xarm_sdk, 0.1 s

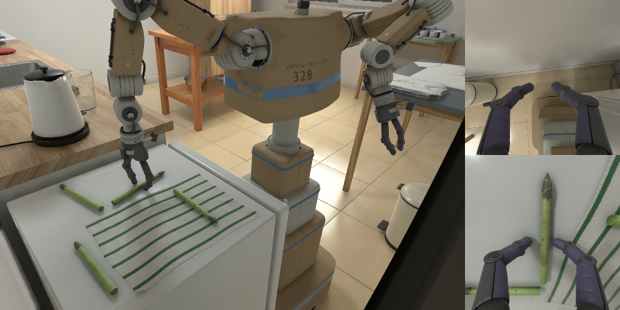R -53 -575 866, 0 0 -100, 96 26 0, 34, tips 0 -26 146, 0 25 146. L 366 115 937, 50 0 -86, 0 -100 0, 29, tips 0 23 146, 0 -23 147. Base. Camera 697 -842 1409, -66 55 -51, 63 77 2
right.set_servo_cartesian([-52.9, -575.0, 866.2, -180.0, 0.0, 105.3])
right.set_gripper_position(229)
right.move_thumb(0.0, -25.7, 145.8)
right.move_index(0.0, 24.8, 146.4)
left.set_servo_cartesian([366.2, 114.8, 937.3, 179.8, -30.1, 0.3])
left.set_gripper_position(196)
left.move_thumb(0.0, 23.2, 146.2)
left.move_index(0.0, -22.5, 146.9)
base.move(0.0, 0.0, 0.0)

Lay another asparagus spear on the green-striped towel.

right.set_servo_cartesian([-52.9, -574.8, 866.4, -179.9, 0.0, 105.3])
right.set_gripper_position(181)
right.move_thumb(0.0, -21.7, 145.8)
right.move_index(0.0, 20.8, 146.4)
left.set_servo_cartesian([366.2, 115.1, 937.2, 179.8, -30.2, 0.3])
left.move_index(0.0, -22.9, 147.0)
base.move(0.1, 0.0, 0.0)
